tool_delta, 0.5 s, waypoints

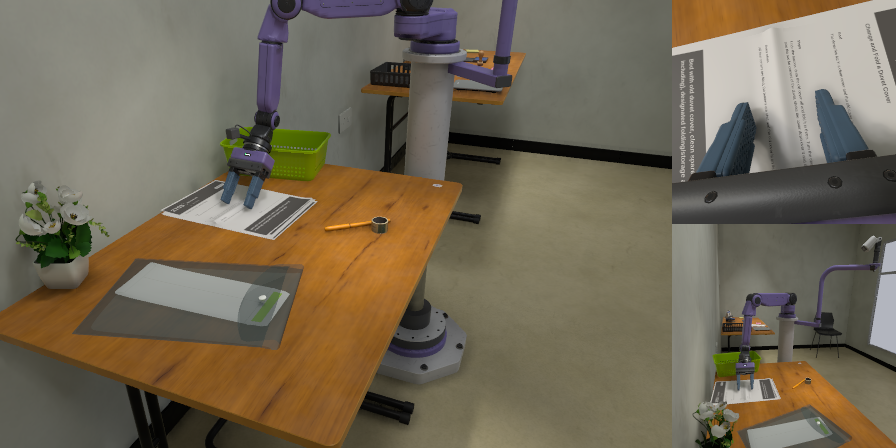R -235 507 1104, -30 73 -62, -90 0 44, 55. Camera 526, 0 46 89, 100 0 0

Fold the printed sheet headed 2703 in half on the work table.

R502500498500499500517
